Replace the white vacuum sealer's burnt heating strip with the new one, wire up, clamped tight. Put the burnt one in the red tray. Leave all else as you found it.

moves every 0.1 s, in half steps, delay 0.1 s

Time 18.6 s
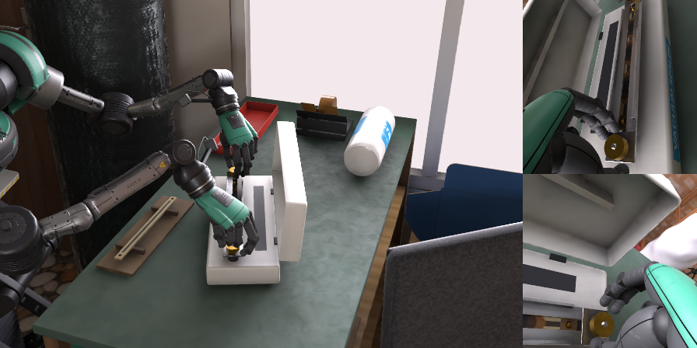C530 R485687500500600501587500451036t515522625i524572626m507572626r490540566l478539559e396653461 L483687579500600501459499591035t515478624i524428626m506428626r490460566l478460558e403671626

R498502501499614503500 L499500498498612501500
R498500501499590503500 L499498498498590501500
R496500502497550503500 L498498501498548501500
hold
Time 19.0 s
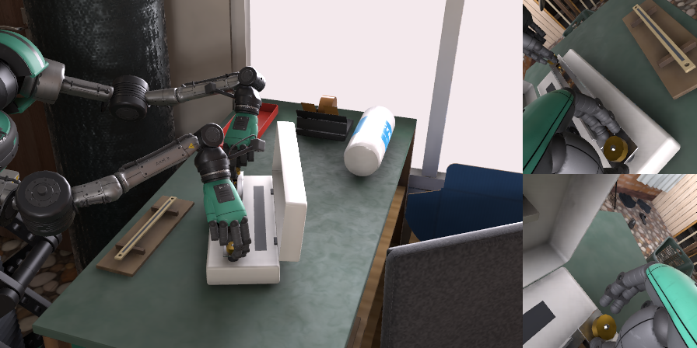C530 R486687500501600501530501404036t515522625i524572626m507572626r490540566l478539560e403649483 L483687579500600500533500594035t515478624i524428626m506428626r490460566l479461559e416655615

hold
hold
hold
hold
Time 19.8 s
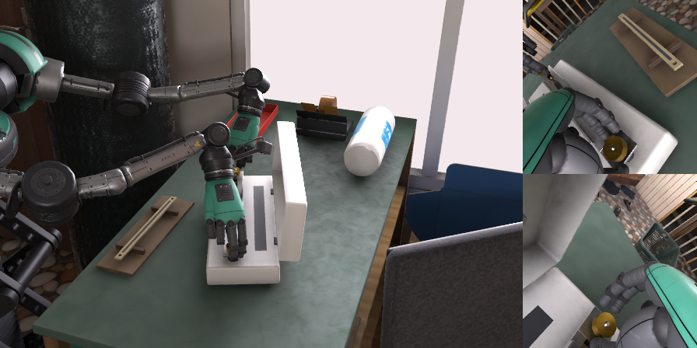C530 R485688500500600500523500403036t515522625i524572626m507572626r490540566l478539560e404647486 L483687579499600500538500592035t515478624i524428626m506428626r490460566l479461559e417653613

hold
R496500502t500506500i500493500m500494500 L502498499t500495500i500506500m500506500
L503498501
R496500500500498500500t500505500i499492500m500494500 L502498499t500495500i500506500m500506500
R496500500500496500500t500500499i499492499m500494499 L502500499502496499500t500496500i500502500m500506500
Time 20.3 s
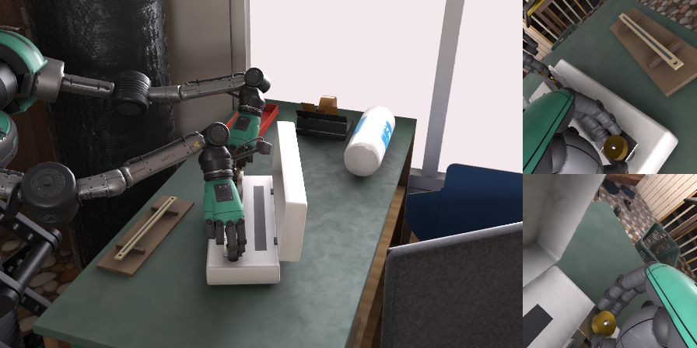C530 R485688500500600500523500403026t515526625i524566626m507567626r490540566l478539560e404648486 L484687579499600500538501592026t515474624i524433626m506433626r490460566l479461559e417653613

R497502499500496500500i500492499m500494499 Lt500496500m500506499
R498502501500494500500i500498499m500494500 L501500502499494498500t500496500m500501499
R499500503m500495500 Lt500498499i499504499m500502499
R499500503500488500500t500503500i499496499m500499499 L499500503500488500500t501492497i499507498m500505498r500500499l500500499
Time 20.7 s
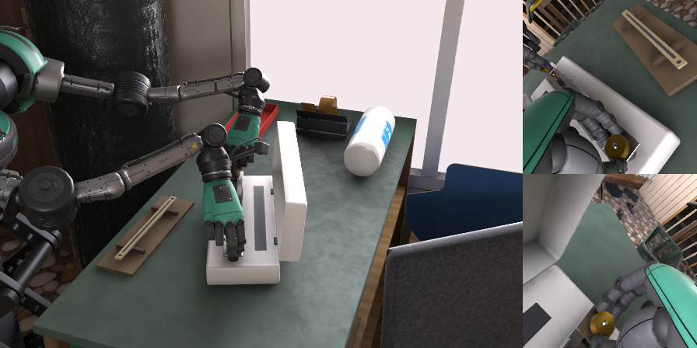C530 R485688500500600500526500403022t515525624i524563626m507561626r490540566l478539560e403649484 L484687579500600500535500594021t515471625i524433626m506436625r490460566l479461559e417653614

R501500502502454499500t501509499i499491498m499497498r500500498l501500498e487512443 L498500501501454502500t502486496i499510497m500509497r500500497l500500497
R500500500502416499500t501515497i498488497m499494497r500500497 L496500502500416500500t502484495i499511497m500509496l501500497
R498500501500394500500t502516496m499493497r500500497l501501497 L494498502500394500500m499508497r500500497
R498500501501388502500t502513496i498490497m500495497r500500497 L496498502500388500500r500500497l501499498
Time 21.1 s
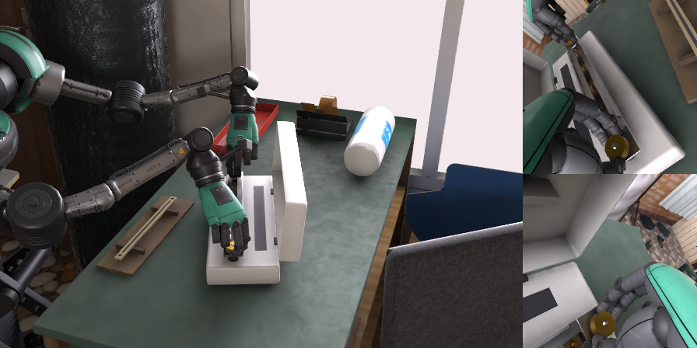C530 R485688500500600500561500421019t515527624i524562626m506560625r490540564l479539558e401651474 L484688579500600500497500600018t513470624i525436625m507438625r490460563l479461557e411662620

R500500500503388501500t501514496i498489496m500494497r500500497l501500498e458506409 L496498502500386500500t504485496l500500498e442564537
R500500500503386501500t501515496i498488496r500500497l500500498 L497498499500386500500m500508497r500500497l500500498
R500500500502386499500i498489496r500500497l500500498 L497500499500386500500l500500498
R500500500502386499500l500500498 L497500499500386500500t505484495r500499497l500499498
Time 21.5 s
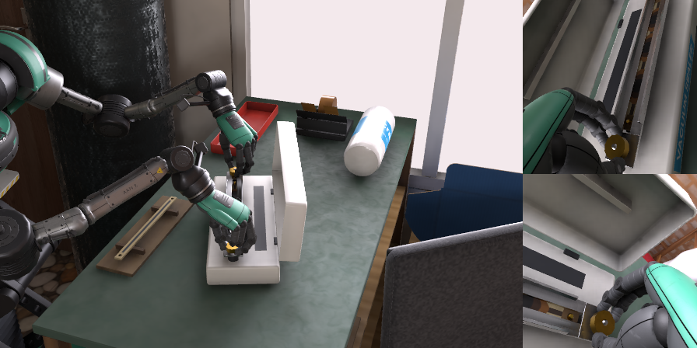C530 R485688500500600499599500489019t515527624i524562626m506560624r490540560l479540555e393653456 L484688579499600500426499568018t513470624i525436625m506438625r490460560l479460554e400675628

R500500500503388501500i498488496r500501497l500501498 L499500498502386499500
R500500500503390501500 L499500498502388499500
R500498500503392501500 L500500496502390499500m500506497r500499499l500499499
R500498500503394501500t501514496r499501499l500501498 L500500496502392499500
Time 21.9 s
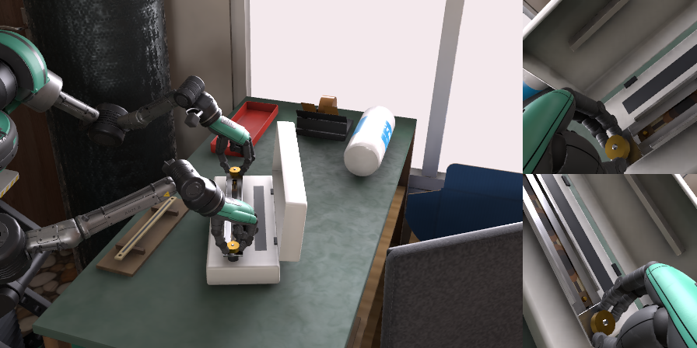C530 R485688500500600499578501562019t515528624i524562626m506560625r490541557l479541553e391653452 L483688580500600500400500495018t514471624i525436625m506439625r490459558l479459552e397679624

R501498502502422499500 L501500497502422499500
R498498501502462499500 L501500497502462499500i498507498m500505498r499499499l500499499
Rt501513497m500495498r500501499
Rt500509497i499490497m500496498
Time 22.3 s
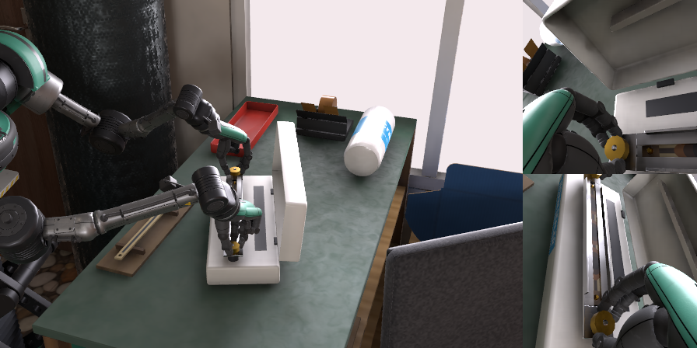C530 R485688501501600500543500590019t514527624i524562626m506560625r490542556l478541551e397649461 L483688579501600500412501452018t513471624i524437625m506439625r490458556l478458551e401680614

R499498498501500502500 Lt505484495i499506498r500499499
Rt500505499i499496499m500498499 Lt502493498i499503499m500502499
R499498498501498502500t501500500i499500500m500499500 L502500499500498500500t500501500i500499500m500499500r500501500
R497498499500496500500t501499500i499501500m500501500r500499500 L502500499500496500500t500501500r500501501
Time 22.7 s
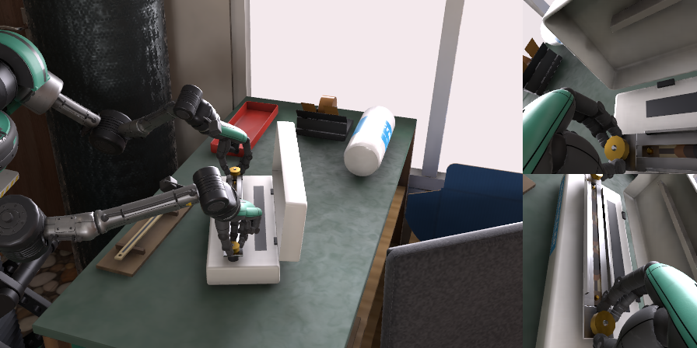C530 R485688501500600500543500590020t514527624i524562626m506561625r490543556l478542551e397649461 L483688579501600500412501452019t513472624i524437625m506439625r490457556l478458551e401680614

R497498499500496500500t501499500i500502500m500502500 L501500497501494502500t501501500i500498500m500498500
R499498498500496500500t500498500i500502500m500502500 L499498498501494502500t501501500i500497500m500498500
R500498500t500496500i500503499m500503499 Lt501503500i500496500m500496500
R500498500498526501500t500495500i500509499m500509499r500499502l501498502 L500498500500528500500t502506500i500494500m500492500r500500503l500500503
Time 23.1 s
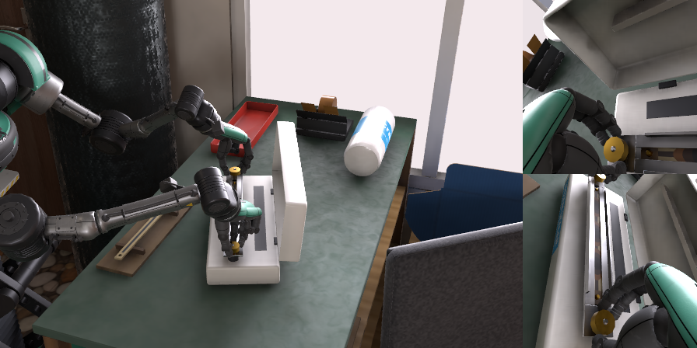C530 R485688500500600500540500592026t514524624i524566626m506564625r490542556l478542551e397649462 L483687579500600500414500449025t513475624i524433625m506436625r490458557l478458551e402679612

R500498500498570501500t500497500i500507499m500508500r500499506l500498505e467518445 L500498500500570500500t502504500r500501503l501502505
R497500499500598500500t501499501i500504500r500499505l500499504 L499498503500598500500t501501500r500501507l501503506
R496498502500606500500l500499503e467518455 L497496503497608499500l500501503
R498500501500608500500i500499500r500500502l500500502 L499498503497610499500r500500504l500500502
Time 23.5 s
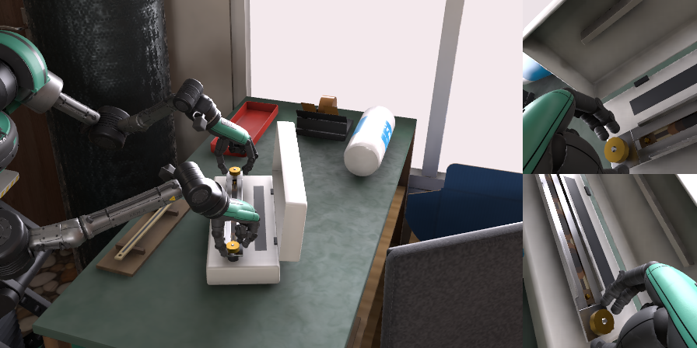C530 R485687500500600499579500562037t515521624i524573625m506572625r490540561l478540555e392651454 L484687579500600501400500496035t515479624i524429625m506429625r490460562l479460557e399680620

R501500502500612500500r500500502 L501498502497612499500r500500502l501501502
R500500500500614500500r500500502l501500502 L503500501497614499500r500500502l501501502
R498500501500616500500r500500502 L503498501497616499500
R498498501500618500500r500500502l501500502 L500498500497618499500l500500501
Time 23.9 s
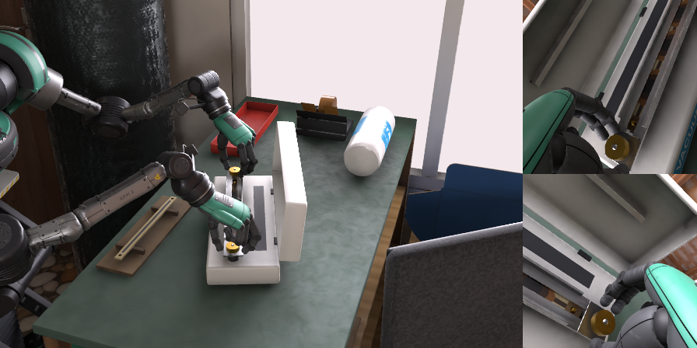C530 R485687500500600500599500489036t515521625i524572625m506572625r490540564l479539557e391654453 L484688579500600501426499568034t515478624i524429625m506429625r490460566l479461559e398676629

R498500501498620501500r500500502l500500502 L500498500498620501500
R498500501498618501500t500505499i500497500m500497500e547480604 L502498499498618501500t500497500i500503500m500503500
R498500501496614502500t500506499i500496500m500496500 L502498499498612501500t500496500i500504500m500504500
R498500501499604503500t500505500i500496500m500496500 L501498497497602499500t500496500i500504500
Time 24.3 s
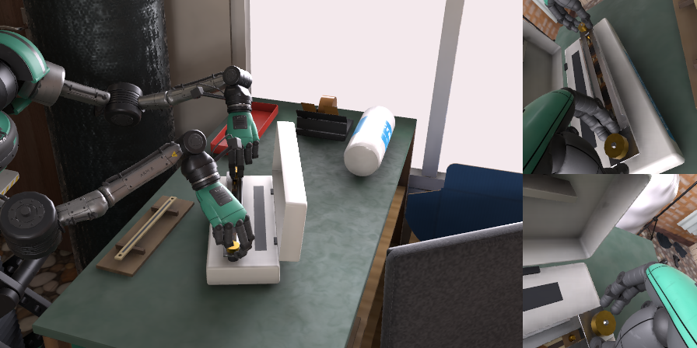C530 R485688500501600501559500419032t515524624i524570625m506570625r490540566l479539559e399653469 L484687580500600501500499600031t515477624i524430625m506430625r490460566l479461559e409664623

R494502502499566503500t500500501i500496500m500496500 L499500498497564499500t500496500i500504500m500504500
Rt500498500i500496500m500496500 L498500501500524500500t500496500i500504500m500504500
R497500499498502501500i500496500m500496500 L498502501502500499500i499500500m500504500
R498500501500496500500i500496500m500496500 L498500501502496499500t500496500i500499500m500504500
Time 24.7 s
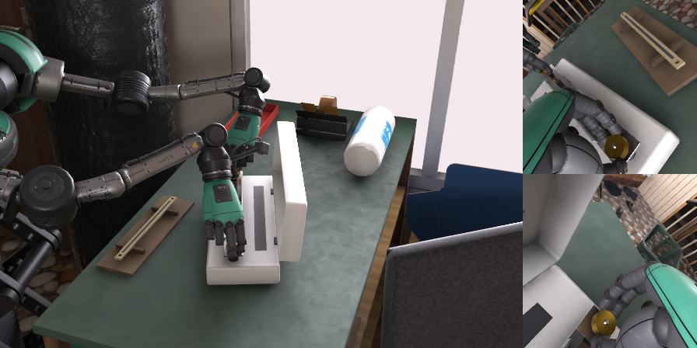C530 R485688500500600500524500403026t515524624i524564625m506564625r490540566l479539560e403648485 L484687579500600500537500593022t515472624i524433626m506436625r490460566l479461559e417653614

R498500501501494502500i500496500m500496500 L501500502500494500500t500499500i500502500m501500500
R498500501501490502500i499500500m500496500 L501500502500490500500t501493498i500505499m500502499r500500498l500500499
R500500500500458500500t500501500i499499500m501500500 L499502503500458500500t502488496i499508498m500505497r500500497l501500497
R500500500500420500500t500505499i499497499m500499499e475524408 L496502502500420500500t501489497r500500497
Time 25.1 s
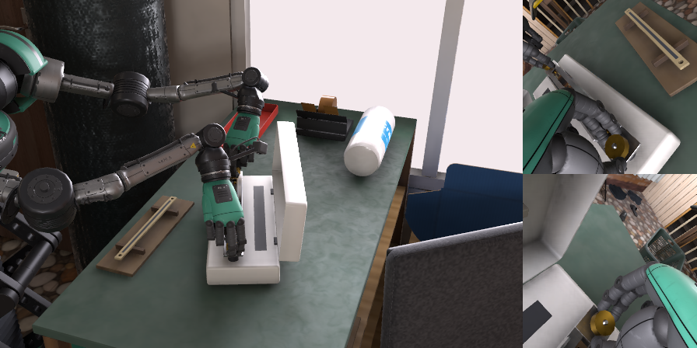C530 R485688500500600500531500405024t515524624i524564626m506561625r490540566l479539560e403649483 L484687579500600500531500595020t515470624i524434625m506436625r490460565l479461559e416654615

R498500501500396500500t501512498i499493498m500496498r500500497l500500498 L496500502500394500500r500500497l501499497
R498500501501388502500t501517496i499491497m500493497l501500497 L496500502500388500500t503489497i499507498m500505498r500500497
R500498500503386501500t501513497r500500497e458508407 L498500501500386500500t504487496i499508498m500506498r500500497l500500498e441562539
R500500500503386501500t501514496i499489497r500500497l501501497 L497500499500386500500t504486496r500500497l500500498
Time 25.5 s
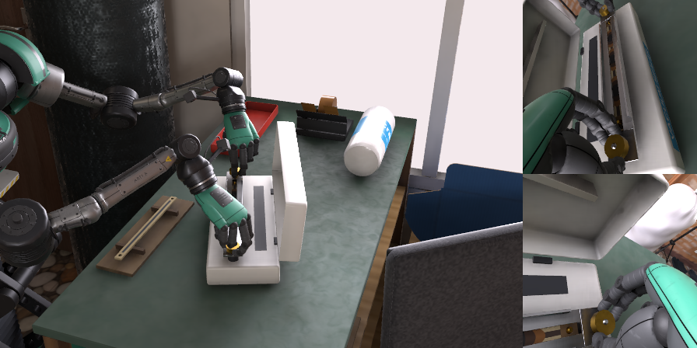C530 R485688500499600499591500458020t515528624i524564625m507561625r490540563l479539557e395654460 L484688579500600501452499587018t514469624i524435625m506437624r490460561l479460555e402671628

R501500502502386499500m499493497r500500497 L497500499500384500500l500500498
R501498502502386499500r500500497l500500498 L499500498500386500500r500499497l500499498
R501500502504388500500r500500497l500500498 L499500498500388500500
R501500502504390500500 L501500497502390499500
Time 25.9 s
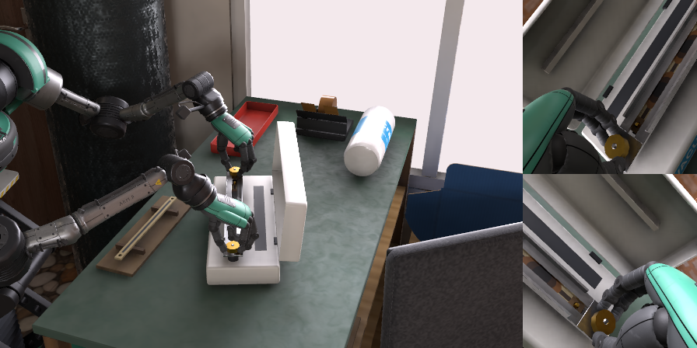C530 R485688500500600498596501527019t515528624i525563626m506561625r490540560l479540554e390654452 L483688579499600500407499536018t514470624i524435625m507437624r490459558l479460553e397676629

R501498502503392501500r500501498l500501498 L501500497502390499500t504485495r500499499l500499499
R503498501503392501500 L503502497502390499500
R501498502503418501500 L503500497502416499500
R499498503502458499500r499501499l500501499 L503500497502458499500m499504499r499499499
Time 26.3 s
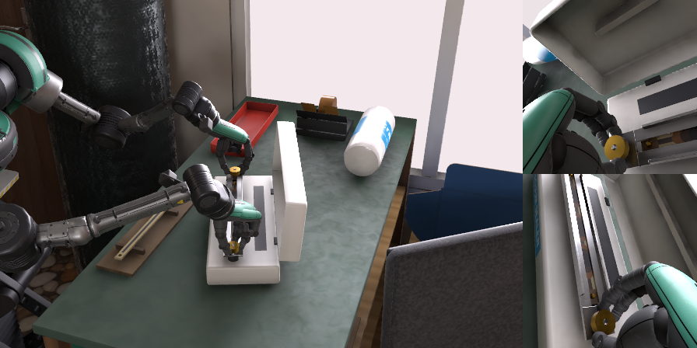C530 R485688500500600500552501585019t516528624i525563626m505561624r490541558l479541552e394651457 L483688579500600499408500462018t513471624i524436625m506438624r490458557l478458551e400679619

hold
Rt500508498i498493498m501496499r500501499l500501499
R500498500t500509498r500501499 Lt506484496i499505499
Rt500505499i499496499m500498499 L502500499500498500500t503492498i499502499m500502499
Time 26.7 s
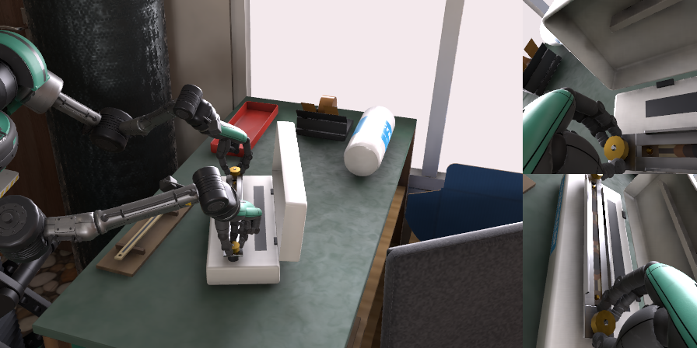C530 R485688500500600500543500590020t515527624i524563626m506561625r490542556l478542551e397649461 L483688579500600500412500453018t513471624i524437625m506438624r490458556l478458551e401679615

R497498499500498500500t500501500i501500500m499500500r500499501 L502500499500496500500t500501500i500500499m501500500
R497498499500496500500t500499500i500501500r500499501l500500501 L502500499501496502500i500499500m500499500
R498498501500496500500t500499500i500501500m500501500 L502500499501496502500t500501500i500498500m500498500
R500498500500496500500t500498499i500502499m500502499 L499500498500496500500t501501500i500497501m500497500
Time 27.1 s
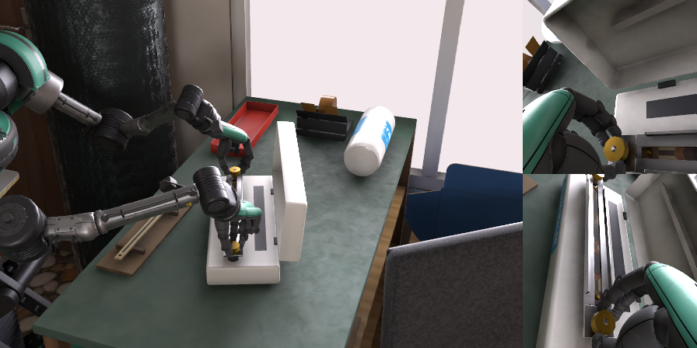C530 R485688500500600500542500591023t515526624i525565626m505562625r490541557l478542552e397649461 L483688579500600500413500451022t512474624i524436625m506437624r490458556l478458551e402679614

R500498500500496500500t500497499i500503499m500503499 L500498500500496500500t501502500i500496500m500496500
R499498498500522500500t500495501i500507500m501509500r500500503l501498503 L500498500500522500500t502505500i500495500m500494500r500502503l500501503
R499498498498564501500t500497501i499506500r500499504l500499503e467516446 L500498500500564500500i500496500m500494501r500502506
R497500499499596503500l501498505 L499498503500596500500t501502500r500500505l501503504
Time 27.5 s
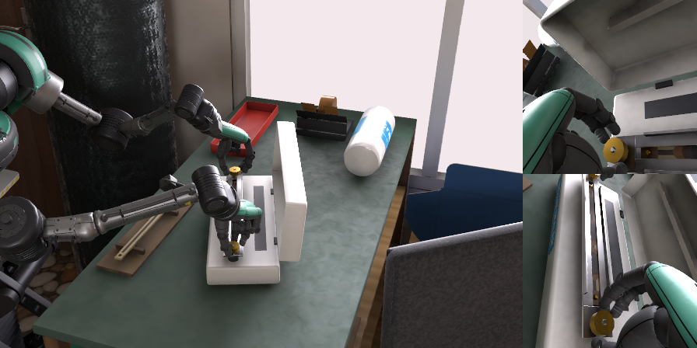C530 R485688500500600500550500587033t515522624i525570625m506569625r490541559l478541554e397650461 L484688579500600500409500459031t514477624i524431625m506432624r490459558l478459553e402678615

R496498502500606500500r500498503e465520456 L497496503499608498500r500500503l501502503
R499500503502608499500r500499503l501499503 L499498503497610499500t501500500i500499500r500500502l501501503
R501498502500612500500 L501500502497612499500m500499500r500500502
R500500500500614500500r500500502l500500502 L503498501497614499500r500500502l500500502
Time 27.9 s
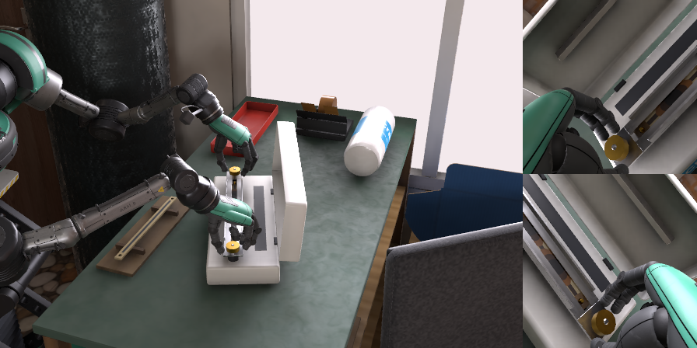C530 R485687500500600500595500530036t515522624i524572625m506572625r490539563l479539558e390653452 L483687579500600501405499532034t514478624i524429625m506429625r490459563l479461557e397678627

R500500500497616499500 L503498501497616499500r500500502
R500500500497618499500r500501502 L501498502498618501500r500500502l500500502
R500498500498620501500e546488585 L500498500498618501500
R498498501498620501500t500503500i500497500m500497500 L502498499496618500500t500498500i500502500m500503500
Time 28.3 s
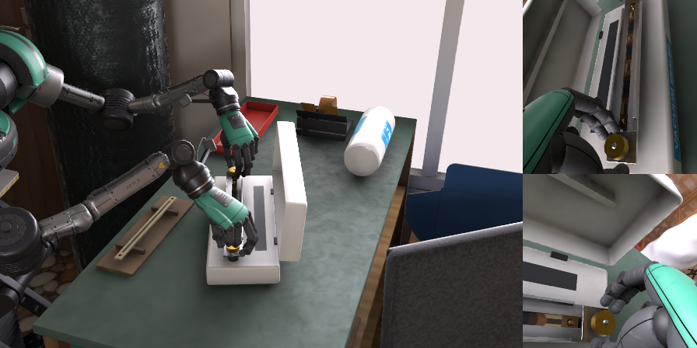C530 R485687500501600500587500451036t515522624i524572625m506572625r490540565l479539560e394654459 L484687579500600501459499591035t515478624i524428625m506428625r490459565l478461559e402671629

R497500499498614501500t500505500i500496500m500495500 L501500497497612499500t500496500i500504500m500505500
R496502502499604503500i500496500 L501498497497604499500r500501500
R496500500499570503500t500504500i500496500m500495500 L500498500500570500500t500497500i500504500m500505500
R494500502t500499500i500496500m500495500 Lt500497500i500504500m500505500
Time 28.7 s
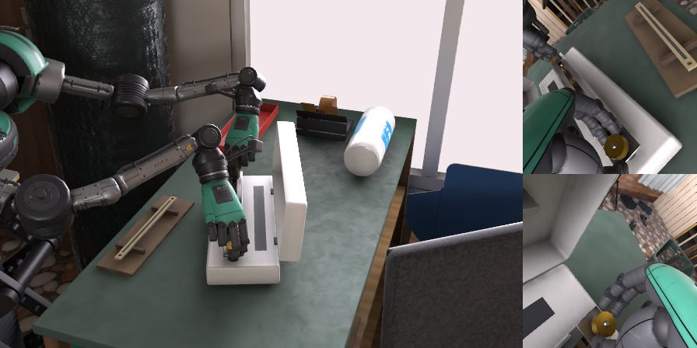C530 R485688500500600501526500404026t515526624i524567625m506567625r490540566l479539560e403649484 L484687579500600499536501593026t515475624i524433625m506433625r490460566l478461560e417653615

R496500500498504501500i500496500m500495500 L499502503502502499500i500504500m500505500
R498500501500496500500i500496500m500495500 L498500501502494499500t500497500i500499500m501500500
R498500501501494502500i500501500m500495500 L499502503500494500500t500497501
R499500503501492502500i500501500m500498500 L501502502500492500500t500497501m500499500
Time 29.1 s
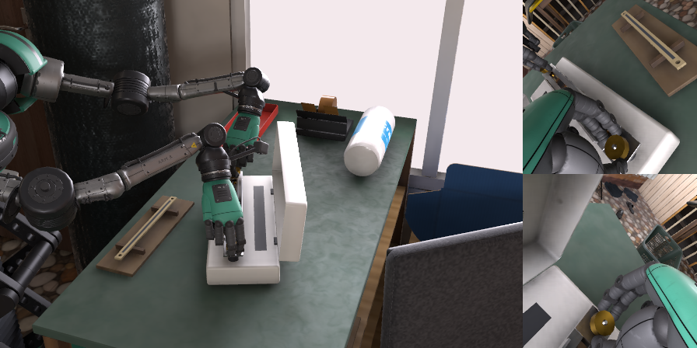C530 R485688500501600500525500403024t515524624i524564625m506561625r490540566l479539560e403649484 L484687579500600500536500593023t515472624i524433625m506436625r490460566l478461560e417653614

R499500503500462500500t501507499i499497499m500498499e490510454 L498500501500462500500t500496500
R500500500500422500500t501513497i499493498m500495497r500500497l500500497 L496500502500422500500t500496499i500502500m500503499
R499500498500396500500t502517496i499491498m500492497l501500497 L496500502500396500500t501492497i499505499m500505498r500499498l501499498
R500500500502388499500t501510498i499494499m500495498r500500497 L496500500500388500500t503488496i499507498m500507497r500500497e437576556
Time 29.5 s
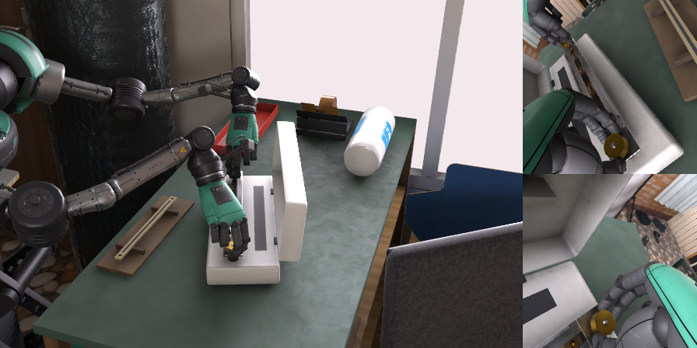C530 R485688500500600500566500425020t515528624i524564625m506561625r490540564l479539557e399653470 L484688579500600501491499600021t513470624i524433625m506435625r490460565l478461559e409664624

R500498500502388499500t501511497i499493498r500500497l501501498 L497498499500386500500t503487496m499508497r500500497l501499497
R500498500503388501500t500512497i499492498m500493497r500500497l501500498e461502421 L497498499500386500500t503485495i499507498r500500497
R500500500503386501500t501514496i499491497r500500497l500500498 L497498499500386500500t504484495m500508497r500500497l501500498
R501498502502386499500r500500497l500500498 L499498498499386498500r500500497l500500498
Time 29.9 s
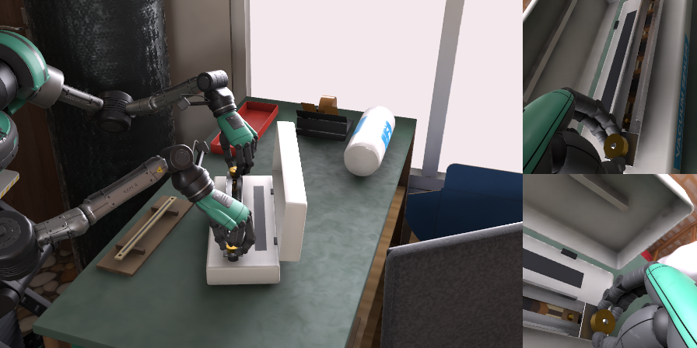C530 R485688500499600500599501485020t515528624i524564625m506561625r490540561l479540555e393654457 L483688580499600500429499570019t514469624i524434625m506437625r490460562l479460556e400673630

R501498502502388499500l500500498 L501498497501388497500r500500497l500500498
R501498502502390499500r500501498l500501498 L500498496502390499500l500500498
R501500502503392501500 L502498495500390500500m499506498r500499497l500499498
R501498502503392501500 L503500497500390500500
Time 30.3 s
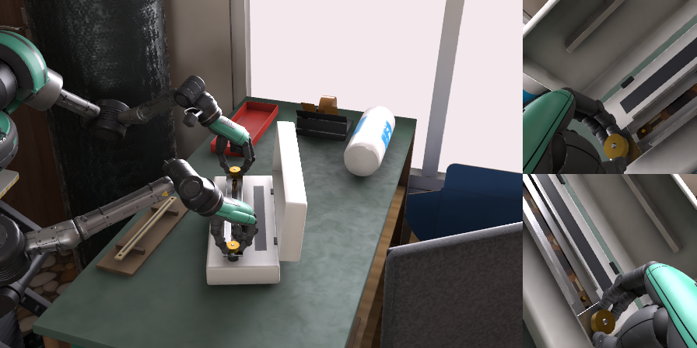C530 R485688500500600499575501566019t515528624i525564625m506561625r491541558l479540552e392653454 L483688579500600499400500490019t514470624i523435625m506437625r490460558l478460553e399678624

R499498503502414499500t501514496m499492496r499501499l500501499 L503498497502414499500
R499498503502454499500 L503498497504454500500r500499499l500499498
hold
Rt501512497i498492498m500494498r500501499
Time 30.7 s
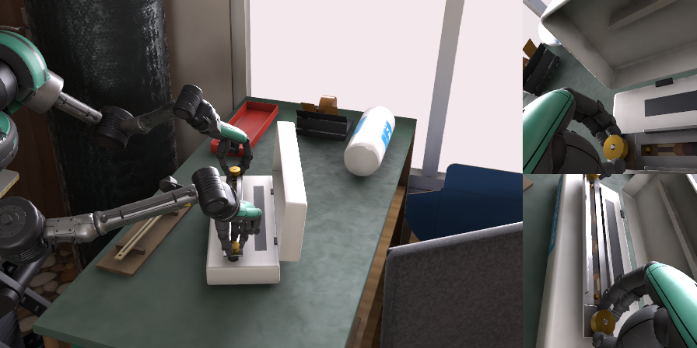C530 R485688500500600500544500590019t515528624i524564625m505560625r490541557l478541552e397650461 L483688579500600500412500453019t513471624i523436624m506438625r490459557l478459551e402678617

R498498501500500500500t501513496 L504498498500500500500i499504499r500499499
R498498501500498500500t501507499i499496499m500497499 Lt502491498i500502500m500503499r500499500
Rt500501500i501500500m500500499r500499500 L502498499500498500500t500499500i501500500m500501500r500501500
R498498501498496501500t500499500i501501500m500501500 L503498501500496500500t500501500i500499500m500499500r500501500
R498498501498496501500t500499500i500502500m500501500 L502498499500494500500t500501500i500498500m500498500
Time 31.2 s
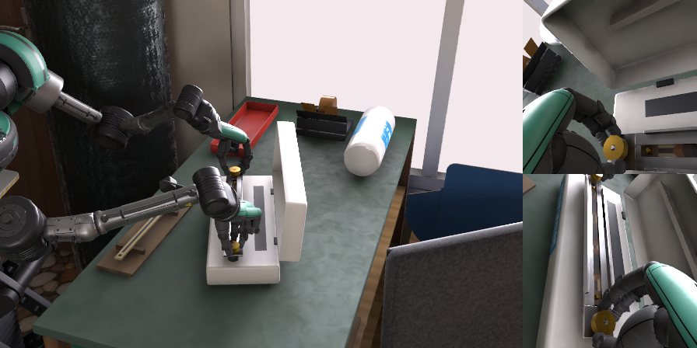C530 R485688500500600500543500590021t515527624i524564625m505561625r490542556l478541551e397650461 L483688579500600500412500452020t513472624i524435625m506437625r490458556l478458551e402678616

R498498501500496500500t500498500i500502500m500502500 L500498500500494500500t501501500i500497500m500497500
R500498500500496500500t500498500i500503500m500502500 L500498500t501501500i500497500m500497500
R499498498500518500500t500495500i500505500m500509500r500499502l500500502 L500498500500520500500t502505499i500495500m500494500r500501502l501502502
R499498498498560501500t500496500m501510500r500499506l500499503e469516450 L500498500500560500500t503505499m500494500r500501506l501502505
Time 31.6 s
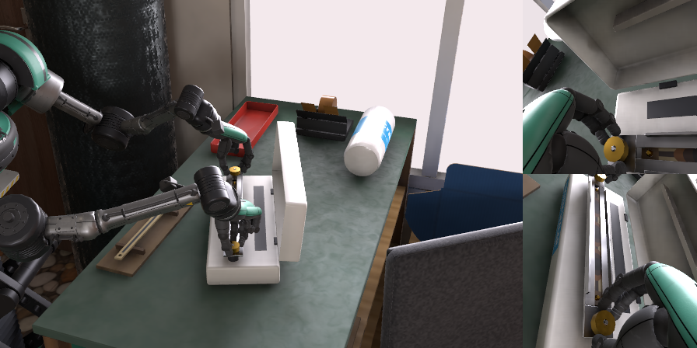C530 R485688500500600500540500592026t515525624i525567625m505564625r490541556l478541551e397649462 L483687579500600500414500449026t512475624i524433625m506434625r490459556l478458551e402678615

R497500499498594501500t501498500i499503500m501506500r500499505 L499498503500592500500t502503500r500501505l500501504
R498498501500606500500l501498505e461522453 L499496503500606500500l500501502
R498500501502610499500r500500502 L499498503499610498500i500500501r500500502l500500503
R500500500502614499500r500500502l500500503 L501500502497614499500t500499500m501499500r500500502
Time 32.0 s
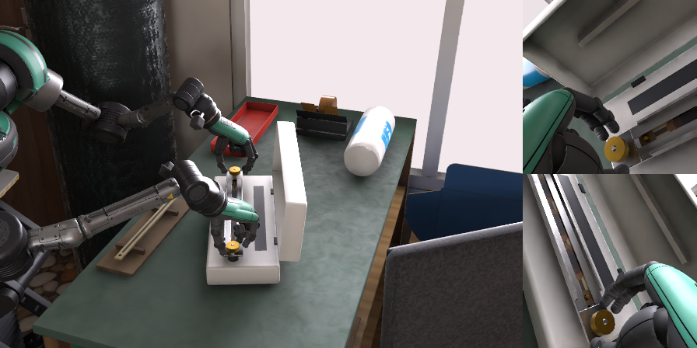C530 R485687500500600499582501557036t515522624i524571625m506572625r490540562l478540555e391653453 L483687579499600501400499501035t515479624i524429625m506429625r490460561l478460555e399677625

R500500500500616500500r500500502l500500502 L501498502498618501500r500500502l500499503
R500498500498618501500r500500502 L503496501497618499500r500500502l500500502
R500498500498620501500r500500502 L503498501496620500500r500500502
R498500501498620501500e546488585 L502500499496620502500
